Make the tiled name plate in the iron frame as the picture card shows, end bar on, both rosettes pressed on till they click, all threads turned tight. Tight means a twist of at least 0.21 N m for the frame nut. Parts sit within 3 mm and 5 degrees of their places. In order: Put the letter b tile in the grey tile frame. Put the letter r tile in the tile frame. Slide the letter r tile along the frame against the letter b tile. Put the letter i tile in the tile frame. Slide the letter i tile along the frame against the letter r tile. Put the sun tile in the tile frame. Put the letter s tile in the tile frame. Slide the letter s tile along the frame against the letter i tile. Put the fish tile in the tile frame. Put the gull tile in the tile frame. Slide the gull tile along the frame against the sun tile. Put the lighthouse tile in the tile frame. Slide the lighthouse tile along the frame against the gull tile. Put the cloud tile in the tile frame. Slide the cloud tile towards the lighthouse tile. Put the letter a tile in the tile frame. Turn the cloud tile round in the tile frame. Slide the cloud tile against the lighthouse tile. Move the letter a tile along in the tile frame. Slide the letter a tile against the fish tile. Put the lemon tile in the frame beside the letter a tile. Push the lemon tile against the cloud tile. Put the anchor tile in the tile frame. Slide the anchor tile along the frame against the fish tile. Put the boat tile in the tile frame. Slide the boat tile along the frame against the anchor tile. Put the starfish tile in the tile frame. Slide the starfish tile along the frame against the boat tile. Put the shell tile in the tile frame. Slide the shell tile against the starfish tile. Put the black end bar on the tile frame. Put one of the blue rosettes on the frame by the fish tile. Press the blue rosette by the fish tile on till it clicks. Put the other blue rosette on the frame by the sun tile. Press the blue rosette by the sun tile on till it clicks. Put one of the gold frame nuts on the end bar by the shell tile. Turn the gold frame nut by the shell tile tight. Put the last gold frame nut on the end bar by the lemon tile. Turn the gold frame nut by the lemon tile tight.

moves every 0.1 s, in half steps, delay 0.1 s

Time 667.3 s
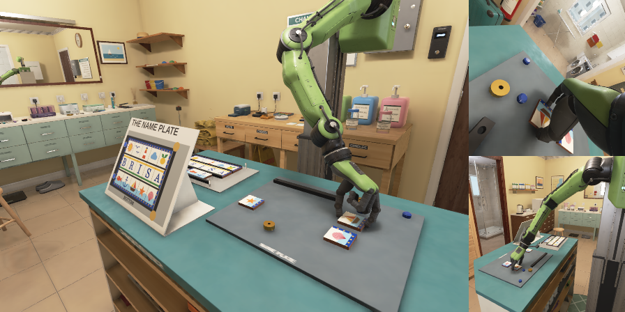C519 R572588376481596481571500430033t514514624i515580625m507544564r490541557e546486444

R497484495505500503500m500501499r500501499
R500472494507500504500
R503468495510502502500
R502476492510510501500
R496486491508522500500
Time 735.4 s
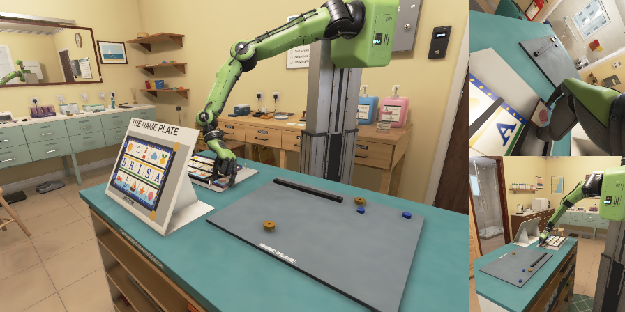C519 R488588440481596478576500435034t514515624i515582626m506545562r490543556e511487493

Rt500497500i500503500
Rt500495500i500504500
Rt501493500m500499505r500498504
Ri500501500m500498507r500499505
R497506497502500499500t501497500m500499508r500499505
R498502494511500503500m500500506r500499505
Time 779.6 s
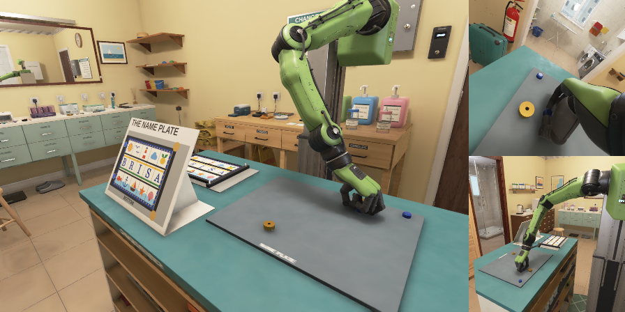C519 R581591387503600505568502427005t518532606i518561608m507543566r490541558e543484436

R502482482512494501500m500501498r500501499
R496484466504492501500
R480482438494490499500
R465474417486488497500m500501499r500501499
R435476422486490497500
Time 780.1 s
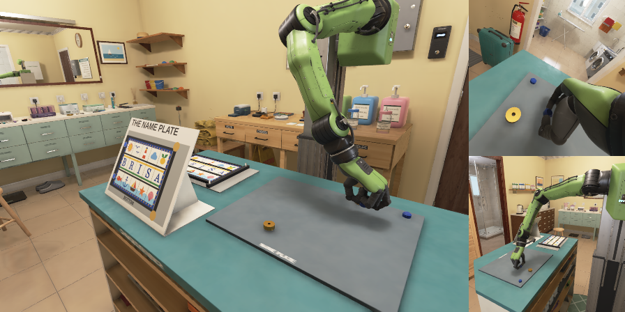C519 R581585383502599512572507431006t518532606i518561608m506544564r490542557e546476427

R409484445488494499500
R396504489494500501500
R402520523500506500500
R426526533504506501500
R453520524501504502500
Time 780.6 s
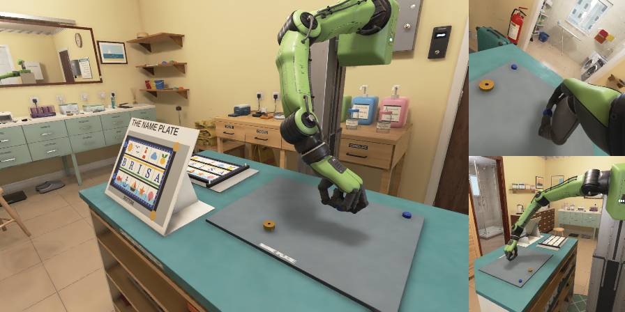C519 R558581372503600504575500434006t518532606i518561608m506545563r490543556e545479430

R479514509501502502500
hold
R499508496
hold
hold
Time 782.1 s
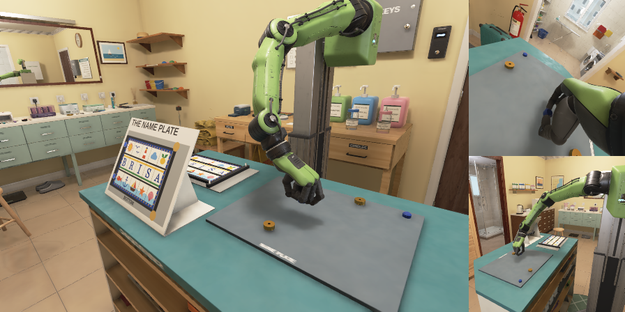C519 R540582387502600505574502432006t518532606i518561608m506545563r490543556e532481443

B441500499
B437500500
B433500500
B429500500
B427500499
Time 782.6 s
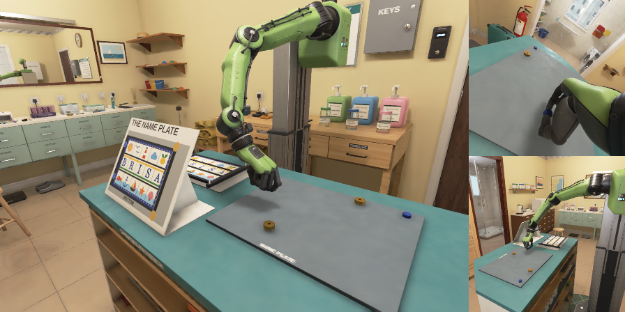C519 R517582407502600505574502432006t518532606i518561608m506545563r490543556e509481464

B425500499
B424500499
B423500500
B424500500
B424500500
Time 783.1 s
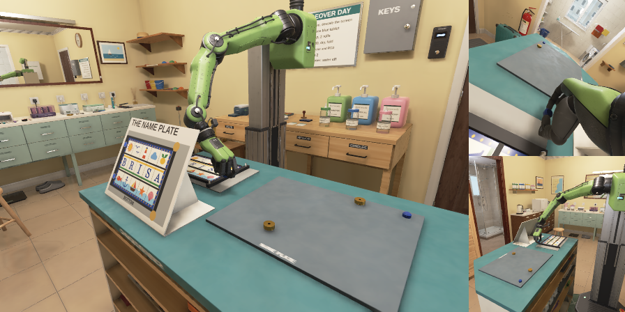C519 R488582434502600505573502432006t518532606i518561608m506545563r490543556e480481490

B426500499
B429500499
B433500499
B436500500
B440500500
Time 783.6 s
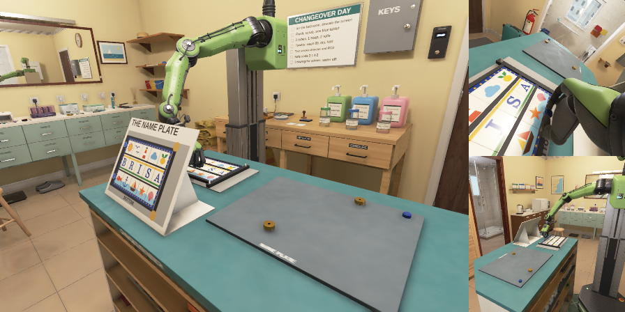C519 R460582459502600505573502432006t518532606i518561608m506545563r490543556e452481515

B444500500
B450500500
B456500499
B463500500
B470500500
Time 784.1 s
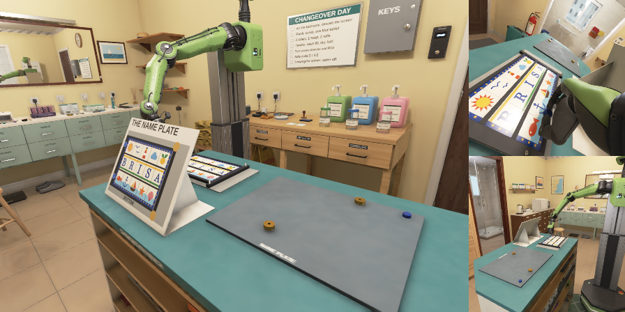C519 R436581481504600504573500432006t518532606i518561608m506545563r490543556e432479533

B478500499
B485500498
B492500498
hold
hold
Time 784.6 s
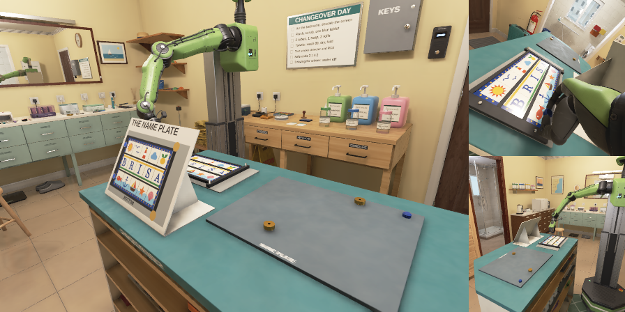C519 R432581486502600505573502432006t518532606i518561608m506545563r490543556e424479540

hold
hold
hold
hold
R483506477496498501500
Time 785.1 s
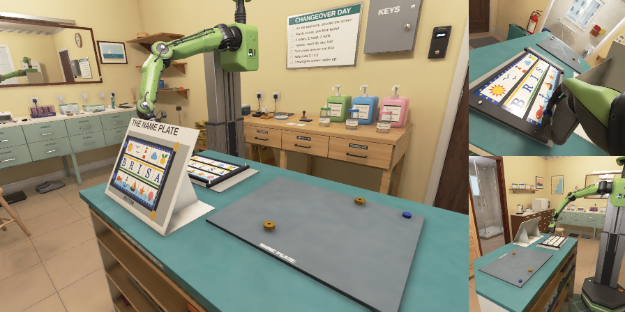C519 R431581486502600505573502432006t518532606i518561608m506545563r490543556e424479539

R469498468492496500500
R461506485494498499500
R459520509497502497500
R471524512
hold
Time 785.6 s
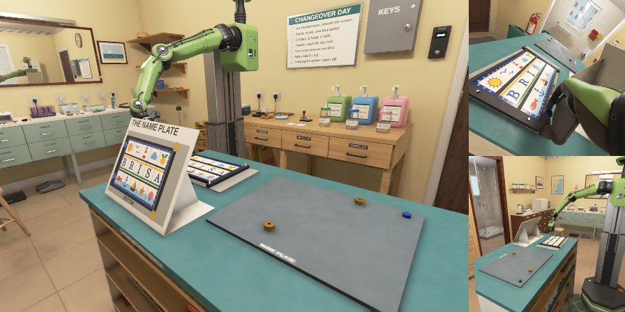C519 R424581485503600501574498432006t518532606i518561608m506545563r490543556e423482542

hold
hold
hold
hold
hold
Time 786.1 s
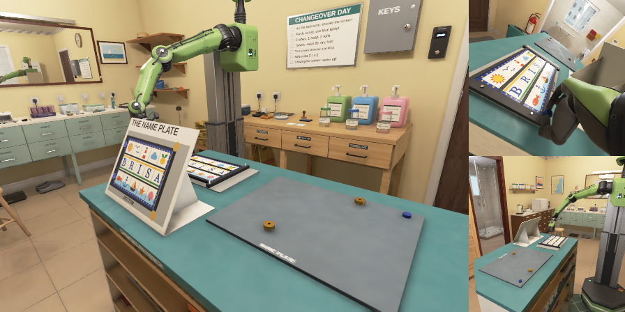C519 R423581486503600500573498432006t518532606i518561608m506545563r490543556e423483543

R503518497500504498500
R510526500503508497500
R517534506503512495500
R519536508503512495500
R515536506503510497500
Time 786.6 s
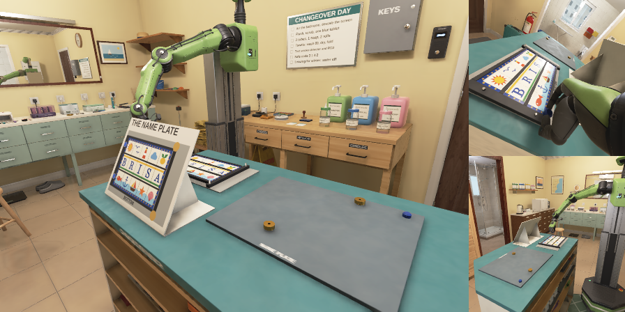C519 R425584488506600502570497429006t518532606i518561608m506545563r490543556e423484544

R509532498500506500500
R506524493
hold
hold
hold
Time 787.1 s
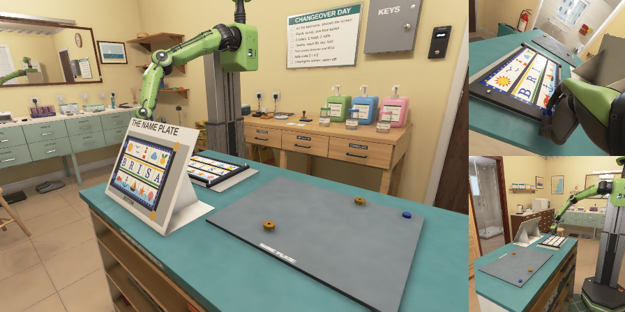C519 R427588490507600502566497425006t518532606i518561608m506545563r490543556e422487547

R499516487500500502500
R499518487
R501518488498500501500
hold
R500516490498502501500
R500520490
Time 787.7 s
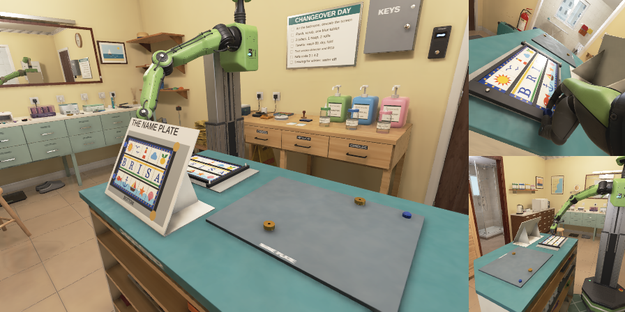C519 R427589490506600500566496425006t518532606i518561608m506545563r490543556e422487547

R498518489500500502500
hold
R499514487
hold
hold
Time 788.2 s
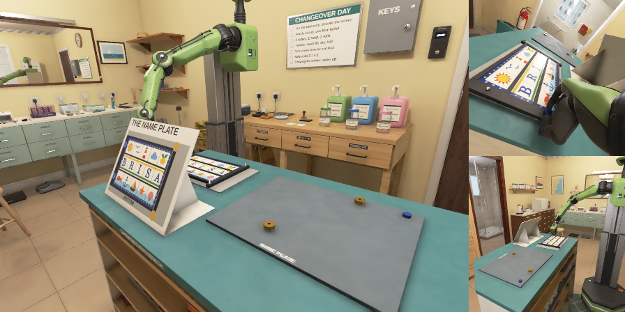C519 R427589490505600499566496425006t518532606i518561608m506545563r490543556e422488548

R501516488500500502500
R501518488
hold
hold
Rt500502499i500495498
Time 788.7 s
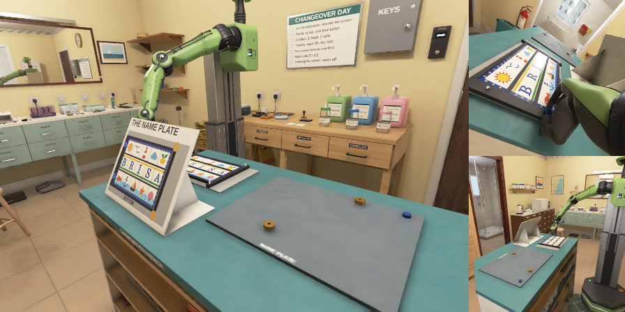C519 R427590490504600499566496425006t518532606i518561608m506545563r490543556e422488548

Rt500501499i500498499
Rt500499500i500501500
Rt500498500i500502500
Rt500496500i500503500
Rt500495501i500504500
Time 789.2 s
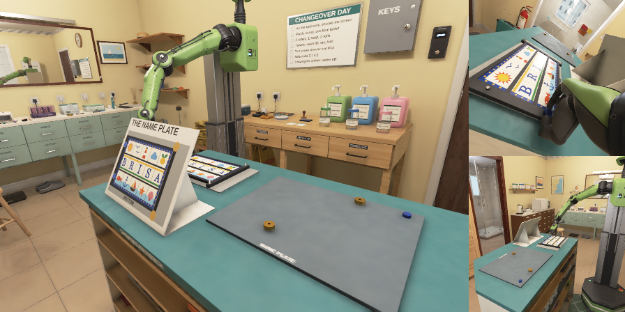C519 R427590490504600499566496425008t518531606i518562608m506545563r490543556e422488548

Rt499492501i499507500m500499505r500498504
Rt499496500m500499506r500499505
R498514489m500500506r500499506
Rm500500506r500499506
R498512489m500499505
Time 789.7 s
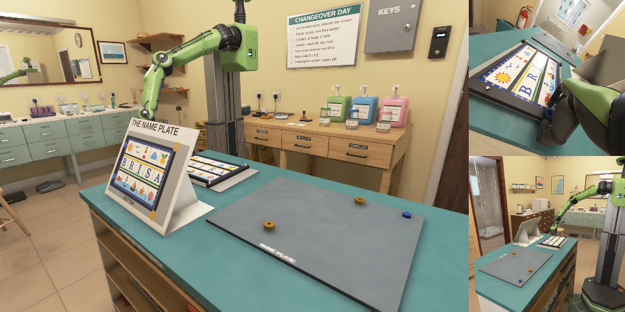C519 R427590490504600499566496425018t517523607i517569608m506544569r490542561e422488548

R498504489505500495500m500499504r500499503
R498494489508500492500
R496494489506498493500r500500501
R494498492505494497500
R487504501501490504500
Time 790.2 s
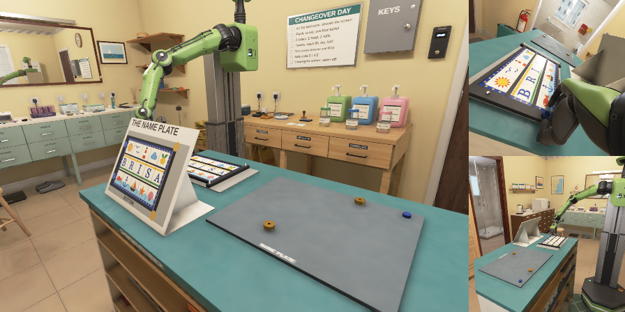C519 R427587490508600502566496425018t517524606i517570608m506543574r490540565e422486546

R480508506500486508500
R482510508503488507500
R487510503
R492510498
hold
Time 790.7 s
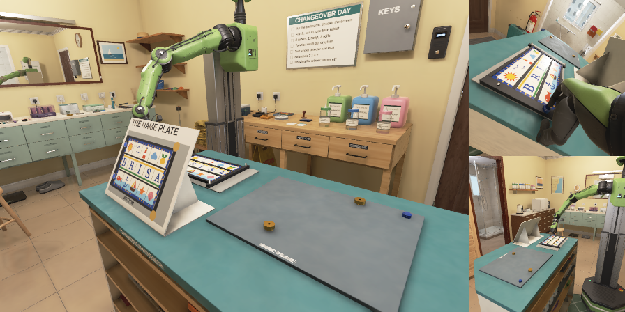C519 R423586494504600504572500431018t517524606i517570608m506543574r490540566e422484546

hold
hold
R500514490497496503500
R500518490495492505500
R502522492495496505500
R502524492497502503500
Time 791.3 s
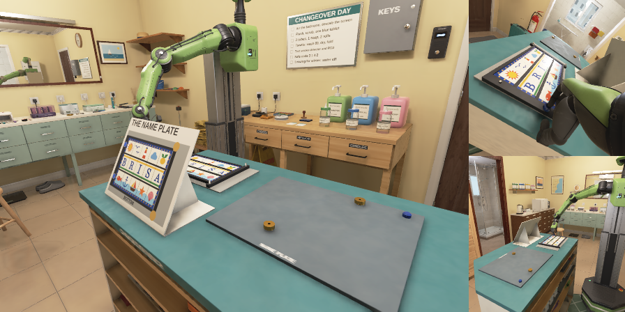C519 R423587494502600502574500433018t517524606i517570608m506543574r490540566e421484546

R500524492499504504500
R497524493500504502500
hold
Ri499502503
R496520493501500502500i499503504
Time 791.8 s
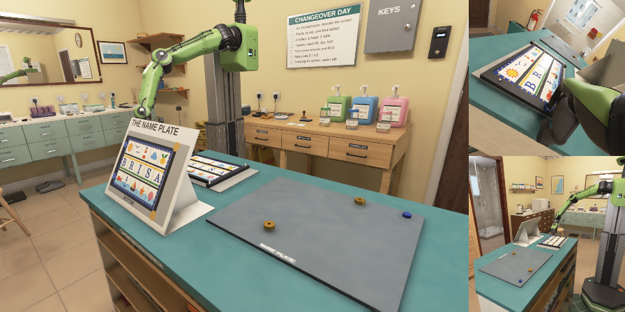C519 R424588493501600500573499431017t517524606i518568605m506543574r490540566e421485547

Ri499503505
hold
R497520495i499504506
Ri499505506
R496518493
R496510493504496501500i499506506
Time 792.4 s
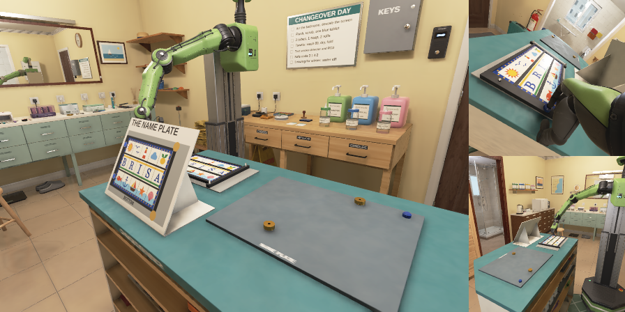C519 R424588493501600500573499432016t517524606i517567606m506543574r490540566e421485547

R499502487504494499500i498507506
R512506476502498500500
R522514466499504504500
R521522472499508506500i499504501
R511528480497510505500i501497497
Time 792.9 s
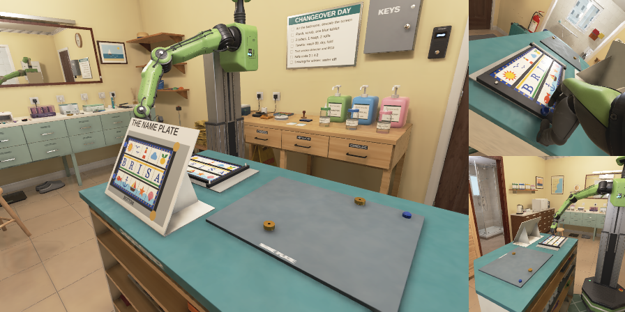C519 R425587491501600500574500432020t517524606i516573612m506543574r490540566e422484545

R503534486495510505500i501496496
R501534488495508503500
hold
Ri500499499
hold
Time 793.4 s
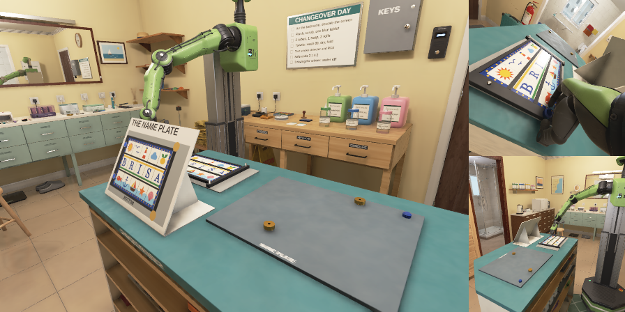C519 R427590490497600497569500427018t517524606i517570608m506543574r490540566e422486547

hold
hold
Rt500505500i500495500
hold
hold
Ri500495500
